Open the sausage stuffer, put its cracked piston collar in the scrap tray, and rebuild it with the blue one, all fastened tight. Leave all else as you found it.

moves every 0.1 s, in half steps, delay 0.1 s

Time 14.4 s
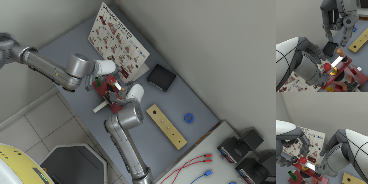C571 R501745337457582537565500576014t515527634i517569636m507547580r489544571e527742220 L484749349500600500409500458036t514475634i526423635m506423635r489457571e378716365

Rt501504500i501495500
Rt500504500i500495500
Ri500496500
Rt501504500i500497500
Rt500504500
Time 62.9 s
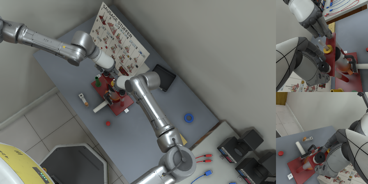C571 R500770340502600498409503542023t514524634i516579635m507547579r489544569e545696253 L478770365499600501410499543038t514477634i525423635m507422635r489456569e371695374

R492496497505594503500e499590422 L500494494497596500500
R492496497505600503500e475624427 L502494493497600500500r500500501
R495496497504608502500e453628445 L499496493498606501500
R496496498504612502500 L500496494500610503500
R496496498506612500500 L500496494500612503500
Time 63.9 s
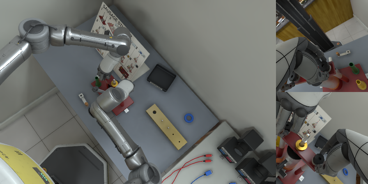C571 R500770339500600499564501577017t515527634i517573635m507547580r489543571e523738240 L479769365501600500564500577026t515470634i525426636m507429635r489457572e416693366

R497496500502496499500t500502500i500498500 L497498497501496502500i500502500m500501500
R498498501502454499500t501508498i501492498m500500499r500500499 L499498498501456502500t501490497i499505498m500504498r500500498
R499498498500424500500t501516496i502485496m500500496r500500497e571460463 L499498498501424502500t501483495i499509497m500507497r500500497e463506516
R500498497501406502500t502522493i503481493 L497498497500406500500t502480493i499510497m500509496r500500497
R497496497501396502500t502521494m500500497r500500497 L497498497499396498500t501481494r500500497
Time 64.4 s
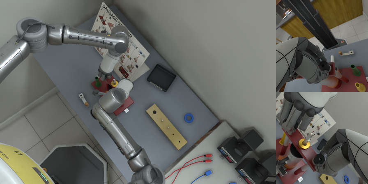C571 R499770339501600499539500592013t515529634i517569635m507547577r489543569e526736239 L479770365500600501539499592022t516467634i525428635m507431634r489457569e414693367

R497496497500392503500t502521494i503481494m500500497r500500497 L497496497499390498500t501481494i499510498m499509497r500500497e406508528
R499496496501390504500t502521494m500500497r500500497 L497496497499388498500t501481494r500500497
R499496496501392504500t502520494m500500497r500500497 L497498497499392498500t501481494r500500497e398496519
R502496496501396504500t501520494i502479493m500500497r500501497 L497498497500396497500t501481494m500507497r500499497
R502498496498402504500t501519494m500500497r500501497 L497498497500400497500t501481493r500499497
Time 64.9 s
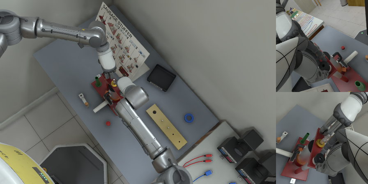C571 R499770340502600500437501578011t515531634i517570635m507547572r489543564e547706240 L478770365499600501438498578021t516467634i526429635m506432634r489456564e383692374

R502496496497406503500t502519495i503479493m500500497e489448570 L499498496500404497500t501481494r500499497
R500496497498408501500t501518495m500501497r500501498 L499498493499408498500t501481494i498510497e433544486
R500496497500404503500t501518495 L501498492500404497500t501481494r500499498e435602464
R500496494498398501500t501518495r500501499 L501498492500398497500t501481494
R500496494498394501500t501517495r499502499 L503498492502394496500t501480494m500507498r500498499
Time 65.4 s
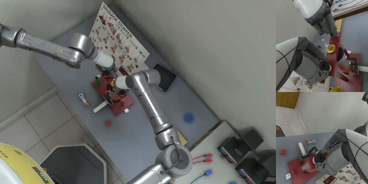C571 R499770340501600501401501511012t516532634i517571636m507548568r489545561e543699255 L478770365498600500401498511021t516468634i526429635m507432634r489455561e368701372

R502496496497392500500t501517494 L505498493503392497500t501480494
R502496496497394500500t501517494e411480596 L505496493503392497500t501480494m500506498
R503498495499398498500t501518494i503478492 L505496493502396499500t501479493
R503496495499416498500t501518495i503477492 L505496493503414500500t502479493i499508497
R503496495499436498500t501518495i503478493 L506496495503434500500t502479493
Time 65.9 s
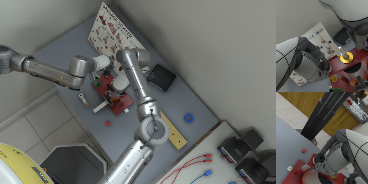C571 R499770340499600501433500425012t515531634i517571635m507548568r488547560e525696277 L477769365500600499433499426021t515468634i526430635m507433634r489453560e371727357

R505496496500462497500t501518494i503478492 L506496495503460500500t501479493
Rt501518494 Lt501480494i498508498
R503498497500498497500t501518494 Lt501479493
Rt501518495 Lt501479493
R502498496500500500500t501518495i504479493 L500498497500500500500t501479494
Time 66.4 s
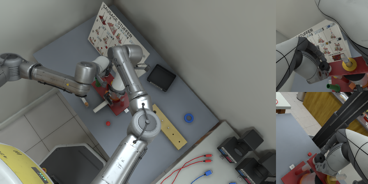C571 R499770340500600500453500412012t515531634i516570635m507548568r488547560e518695282 L477769365500600500452500412021t515468634i525430635m507433634r489453560e378734352

Rt501518495 Lt501479493
Rt501519494i504478492 L503498497t501480493
Rt500519494 Lt501480493
Rt500518494 Lt501480493
R505498496502500499500t500509498i501489497 L505498496500498500500t500490497i499504499m500503499
R505498496502496499500t500501500i501500500e495492507 L507496496500494500500t500500501i500501500m500501500
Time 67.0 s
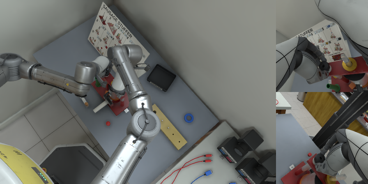C571 R498770340500600499453499412012t515531634i517570635m507548568r488547560e518695282 L477770365500600500452500412021t516468634i525430635m507433634r489453560e378734352

R505496496502506499500t500499500i501501500e501484504 L507496496502504499500t500501500i500499500m500499500
R505496496500530500500i501500500e510486497 L506498495502526499500
R502498496501556502500t500499500i500500499 L503498495500554500500t500499499i500498500m500498500
R499500496501580502500t500498500i500499500 L502498496500580500500i500498500
R497498497503598500500t499495500i500503500m500500501 L500498497500598500500t500503500i500495500m500494500
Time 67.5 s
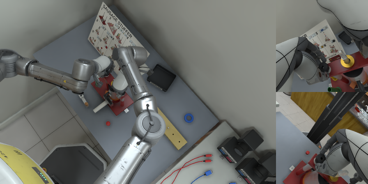C571 R499769339501600500433500426015t515530634i517574635m507548568r488547560e521692281 L478769365500600500432500427027t515472634i525428635m507430635r489453560e374731355

R499498498501610502500t499495500i499504500m500499506r500498505 L499498498500606500500t499505500i500494500m500491500r500502505e457406560
R500498497503612503500i499505499r500499505 L499496498499608498500t499505500i500496500m500493500
R500498497503608503500m500500507r500499506 L499496498497604500500r500501506
R499498496503604503500t500499500i500501500m500500506r501499506 L498496501497600500500t500501500r500501506
R499498496503600503500i500499500m500500505e550500420 L498496501497596500500t500499500r500501505
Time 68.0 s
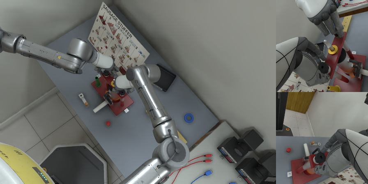C571 R500770340502600499401502512023t514525634i516579635m507547575r489545566e540697260 L478770365499600501401499514039t514477634i525423635m507422635r489455566e366707369

R498498494504598502500r501498504 L500494500497594500500r500501504e568450518
R493496495504598502500m500500502r500499502e522540427 L500494497497596500500
R490496495504598505500e496596424 L500494494497598500500
R492496497504602505500e473618434 L502494493498602501500
R493494498504608502500e453618454 L502496493500608503500
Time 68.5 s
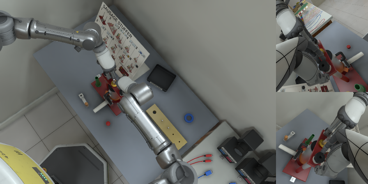C571 R500770339501600498447502585022t514524634i516578635m507547580r489543571e548705241 L478770365501600501447500585038t514476634i525423635m507422635r489456571e382695374

R495496497506612500500 L500496494500612503500m500500501
R495496497506612500500i500501500 L499498496500612503500
R494496500504610499500t501503500i500497500 L499496496500608503500t501496500i500503500m500503500
R494496500502604499500t501507500i500494500e414564544 L499496496501604504500t501493500i500507500m500505500e599490465
R493496498502588499500t501509500i500490500 L497498497501588504500t501496500i500509500m500506500
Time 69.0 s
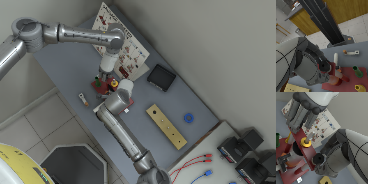C571 R500770339500600499541501591021t514525634i516577635m507547580r489543571e531732237 L479769365502600500541500591034t514474634i525424635m507424635r489456571e409695368

R494496500502566499500t500500501i500491500 L497496497501566504500t501496500i500504500m500505500e557486478
R494496500502526499500t500503499i500499500 L497498497503526503500t500497500i500499500m500505500e533480490
R496498501502484499500t500510497i501495498m500500497r500500497 L499498498501482502500m500504500
R497498500503444500500t502519494i503487495 L499498498501444502500t500501500i500502500m500501500e479500510
R499498498501418502500t502519494i503485495m500500496r500500497 L497498497500418500500t500493498i500507499m500504498r500500499
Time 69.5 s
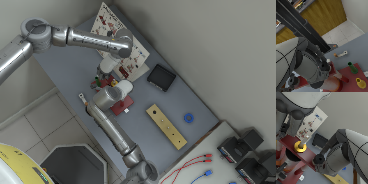C571 R499770339501600499563500578013t515529634i517570635m507547579r489543570e521738242 L478769365500600500563500578025t515469634i525427636m507430636r489456571e419691365

R499496498501402502500t502521494i503483495m500500497r500500497e588434462 L497498497500402500500t501484495i499510497m500508496r500500497
R499496498501394502500t502520494i502483495m500500497r500500497 L497498500500392500500t502479493i499510497m500509496
R499496498501390504500t502520494m500500497r500500497 L497498500499390498500t502480494r500500497
R497496497501390504500t502520494m500500497r500501497 L496498498499390498500t502480494i498511497m499508497r500500497
R499496496501394504500t502519494m500500497r500501497 L495496497499392498500t502480494r500500497e398494519
